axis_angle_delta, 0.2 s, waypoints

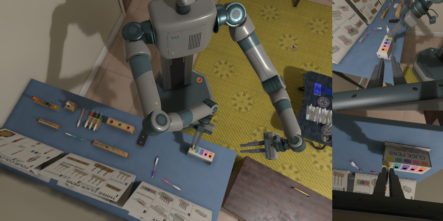R 576 -73 90, 57 -43 -70, 60 80 0, 10. L 666 161 177, -21 -79 -58, -97 26 0, 20. Base. Camera 847 -242 1552, -33 4 -94, 23 97 -4

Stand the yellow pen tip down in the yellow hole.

right position: 0.0 0.0 0.0; rotation: 0.82 0.57 0.07 0.1; gripper: 0.9
left position: 0.0 0.0 0.0
base: 0.0 0.0 0.0
